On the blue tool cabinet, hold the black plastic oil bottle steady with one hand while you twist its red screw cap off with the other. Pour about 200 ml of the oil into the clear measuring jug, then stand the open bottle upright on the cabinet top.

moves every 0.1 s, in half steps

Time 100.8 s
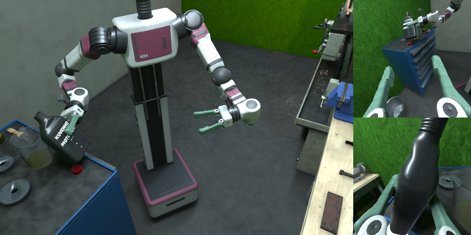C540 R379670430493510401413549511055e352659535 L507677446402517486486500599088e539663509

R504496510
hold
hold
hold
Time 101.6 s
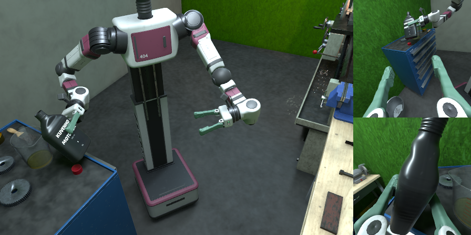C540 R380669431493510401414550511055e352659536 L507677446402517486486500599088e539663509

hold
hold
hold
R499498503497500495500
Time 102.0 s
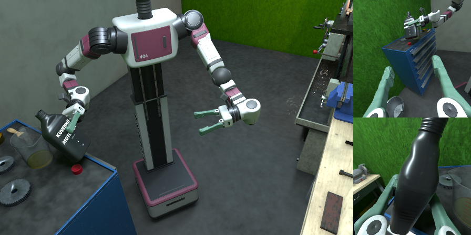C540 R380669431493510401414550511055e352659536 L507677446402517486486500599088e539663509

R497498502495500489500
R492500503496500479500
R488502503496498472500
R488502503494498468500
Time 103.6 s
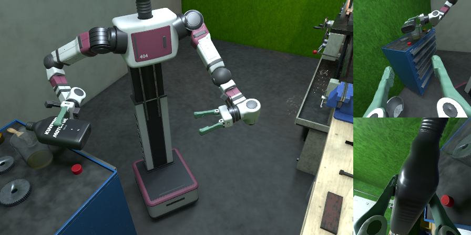C540 R377666431498501400482598502055e344646532 L507677446402517486486500599088e539663509

R504486502497500483500
R504486502498500485500
R503486501498500485500
R503488501498500489500
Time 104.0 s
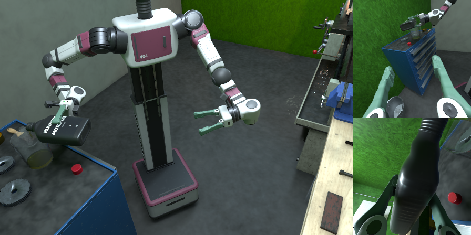C540 R377664431499500400494600500055e343644530 L507677446402517486486500599088e539663509

R504492502499500494500
hold
hold
hold
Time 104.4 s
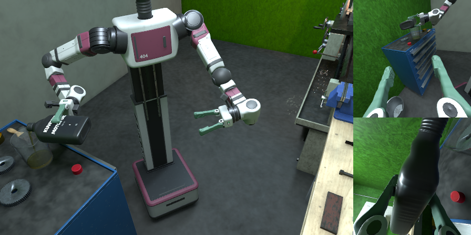C540 R378663431499500400496600500055e343644530 L507677446402517486486500599088e539663509

hold
hold
R501496502
hold
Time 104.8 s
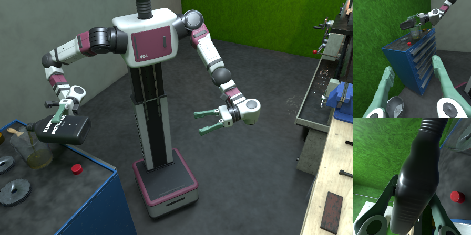C540 R378663431499500400496600500055e343644530 L507677446402517486486500599088e539663509

hold
hold
hold
hold
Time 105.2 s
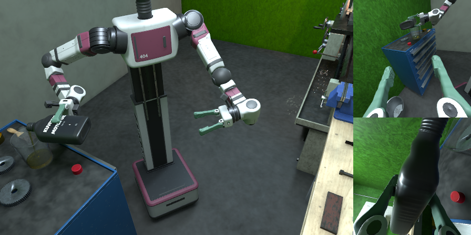C540 R378663431499500400496600500055e343644530 L507677446402517486486500599088e539663509

hold
hold
hold
hold
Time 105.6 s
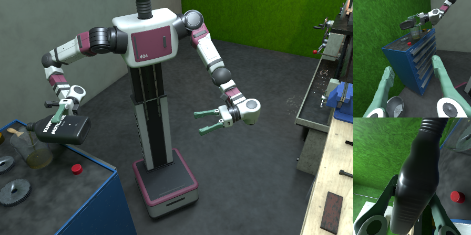C540 R378663431499500400496600500055e343644530 L507677446402517486486500599088e539663509

hold
hold
hold
R501498502
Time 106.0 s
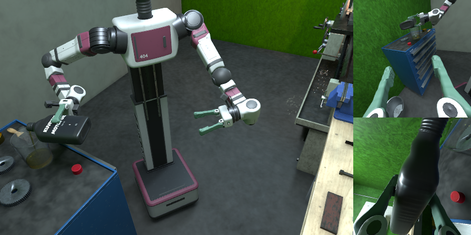C540 R378663431499500400496600500055e343644530 L507677446402517486486500599088e539663509

R501500502499500503500
R499504503501500509500
R498512501503500520500
R497518502504500528500
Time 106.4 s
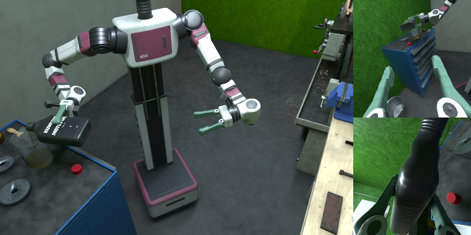C540 R377665431499501400488599501055e343645531 L507677446402517486486500599088e539663509

R495518503503500531500
R494516501504500533500
R494512501504500533500
R495510503503500531500
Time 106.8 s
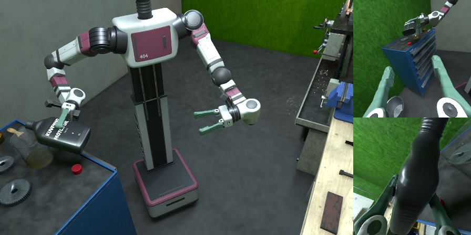C540 R376669431498504400462592505055e344647532 L507677446402517486486500599088e539663509

R498508504503500531500
R501504502501500532500
R506498501503500531500
R507496500503500531500
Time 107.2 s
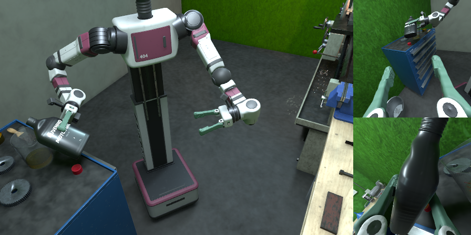C540 R375671431496507400440579508055e345649533 L507677446402517486486500599088e539663509

R513496499503500531500
R517494501501500532500
R517492501501500532500
R514492500503500531500
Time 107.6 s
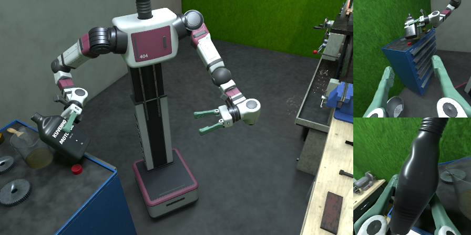C540 R378670431494508400421561510055e349655535 L507677446402517486486500599088e539663509

R512492500502498522500
R507494500500498512500
R504494502500500504500
hold
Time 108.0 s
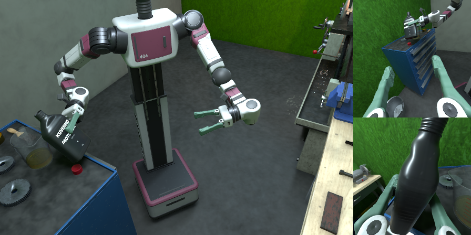C540 R380669431494509401414551510055e351657536 L507677446402517486486500599088e539663509

hold
hold
R501498490499500503500
R497500473500500507500
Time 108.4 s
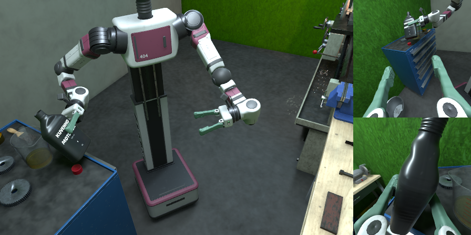C540 R380669430493509401414550510055e351658535 L507677446402517486486500599088e539663509

R495502447501500516500
R492502423503500524500
R490502412503500527500
R492502411503500527500
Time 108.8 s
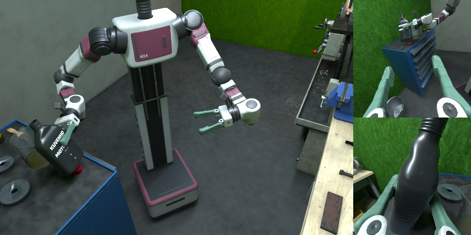C540 R377671414492509401407534511055e353664522 L507677446402517486486500599088e539663509

R492502411504502526500
R491500414504500526500
R491500414503500527500
R489502415503500527500
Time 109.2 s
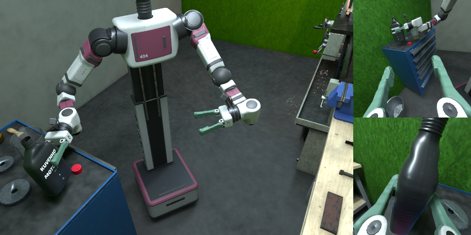C540 R375672394489510401402514513055e360669505 L507677446403517486486500599088e539663509

R491508421502500522500
R491516437502500518500
R496530467502500511500
R499542491500498504500
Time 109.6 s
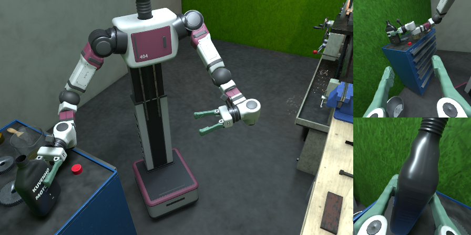C540 R373676379487510401401500513055e367671493 L507677446403517486486500599088e539663509

R499538503
R500528504
R500516504
R501508502
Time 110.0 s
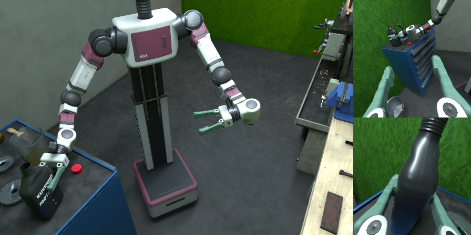C540 R373684380488510401401500512055e368672492 L507677446402517486486500599088e539663509

hold
hold
R499500503500500500500
hold
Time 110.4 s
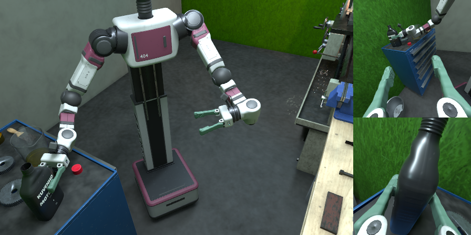C540 R373684380488510401401500512055e368672492 L507677446402517486486500599088e539663509

hold
R500498500499500498500
hold
hold
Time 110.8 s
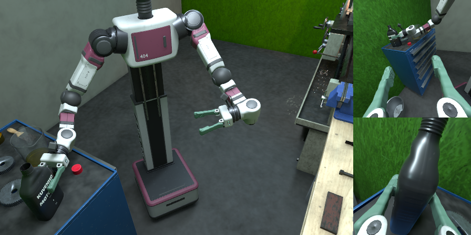C540 R373684380488510401401500512055e368672492 L507677446402517486486500599088e539663509

hold
R500500500500500500533
hold
hold
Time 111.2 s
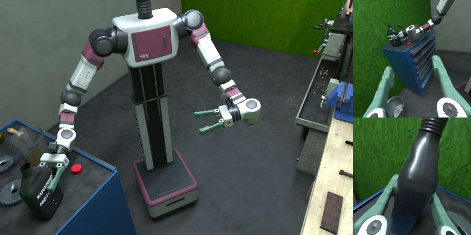C540 R373684380488511401401500512055e368672492 L507677446402517486486500599088e539663509

R501500502500500500500
hold
hold
R500498500
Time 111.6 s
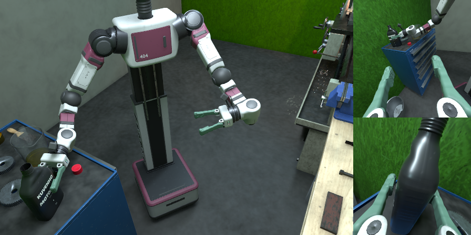C540 R373684380488511401401500512077e368672492 L507677446402517486486500599088e539663509

hold
hold
R500496504
R503492512
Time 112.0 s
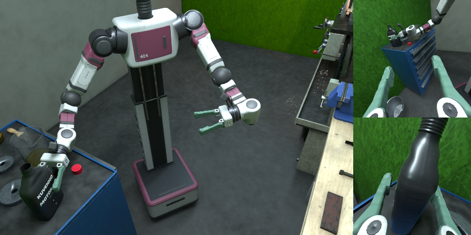C540 R373683380488511401401500512088e368672493 L507677446402517486486500599088e539663509

R505482530498502501500
R505472546
R507466557
R509464560
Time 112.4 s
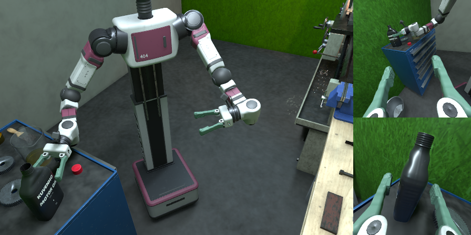C540 R374678389487510401401499513088e365672501 L507677446402517486486500599088e539663509

R508464559500500500500
R508464554
R506474539
R504486521
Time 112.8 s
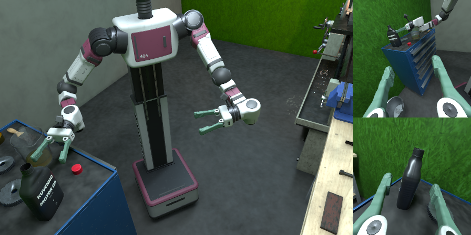C540 R376671401488511401401499512088e359669510 L507677446402517486486500599088e539663509

R501494509
hold
hold
hold
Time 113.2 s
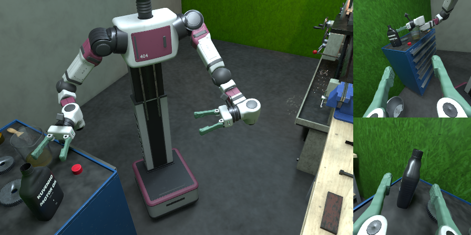C540 R376670402487510401401499513088e358668511 L507677446402517486486500599088e539663509

hold
hold
R499500498
hold
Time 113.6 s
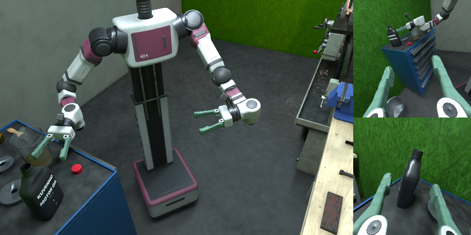C540 R376670402487510401401500513088e358669511 L507677446402517486486500599088e539663509

hold
hold
hold
hold
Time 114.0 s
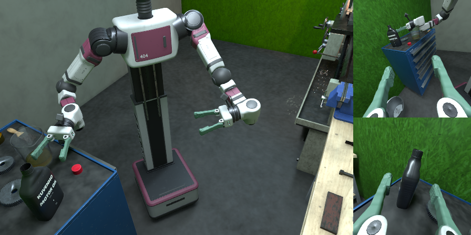C540 R376670402487510401401500513088e358668511 L507677446402517486486500599088e539663509

hold
hold
hold
hold
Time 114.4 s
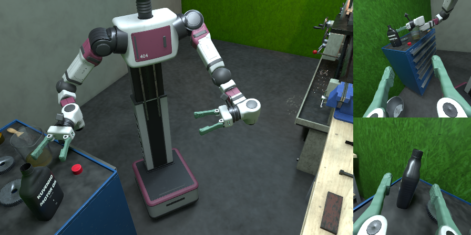C540 R376670402487510401401499513088e358668511 L507677446402517486486500599088e539663509

hold
hold
hold
hold
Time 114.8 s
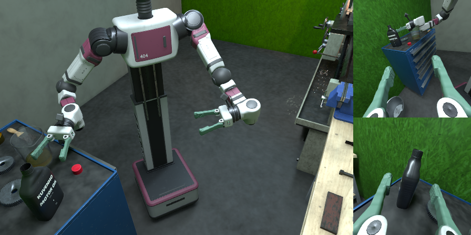C540 R376670402487510401401499513088e358668511 L507677446402517486486500599088e539663509

hold
hold
hold
hold
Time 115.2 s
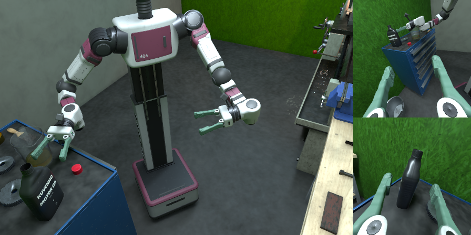C540 R376670402487510401401499513088e358668511 L507677446402517486486500599088e539663509

done
